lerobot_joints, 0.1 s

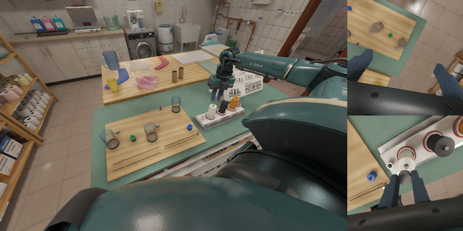R joints 82 88 -86 96 -90 86 33, 383 -512 181, 1 1 -100, -42 -91 -1, 23. L joints 150 3 -120 57 151 -107 47, 416 28 569, 0 0 -100, 0 100 0, 110. Torso joints 495. Base. Head -34 46. Camera 96 -46 564, 57 -39 -72, -57 -82 0
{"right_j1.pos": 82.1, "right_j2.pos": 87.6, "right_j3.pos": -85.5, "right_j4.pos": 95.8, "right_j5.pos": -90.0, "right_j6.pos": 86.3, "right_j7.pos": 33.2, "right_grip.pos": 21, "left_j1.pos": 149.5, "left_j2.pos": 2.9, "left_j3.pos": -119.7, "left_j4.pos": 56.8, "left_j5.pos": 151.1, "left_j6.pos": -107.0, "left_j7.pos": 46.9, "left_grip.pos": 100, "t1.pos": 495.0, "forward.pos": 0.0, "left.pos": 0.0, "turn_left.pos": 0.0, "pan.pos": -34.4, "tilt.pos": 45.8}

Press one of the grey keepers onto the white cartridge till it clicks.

{"right_j1.pos": 81.2, "right_j2.pos": 87.5, "right_j3.pos": -86.1, "right_j4.pos": 95.4, "right_j5.pos": -90.0, "right_j6.pos": 84.9, "right_j7.pos": 32.8, "right_grip.pos": 11, "left_j1.pos": 149.5, "left_j2.pos": 2.9, "left_j3.pos": -119.7, "left_j4.pos": 56.7, "left_j5.pos": 151.1, "left_j6.pos": -107.0, "left_j7.pos": 46.9, "left_grip.pos": 100, "t1.pos": 494.9, "forward.pos": -0.1, "left.pos": -0.1, "turn_left.pos": 0.0, "pan.pos": -34.3, "tilt.pos": 45.7}
